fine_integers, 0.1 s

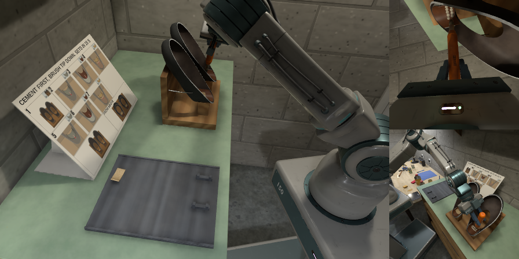R 225 -652 226, -12 -71 -70, 94 -31 16, 25. Camera 501 311 665, -17 -73 -66, -98 19 4
22474,-65217,22560,20458,13791,-7156,2503

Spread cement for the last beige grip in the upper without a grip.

22355,-65055,22700,20460,13782,-7165,0
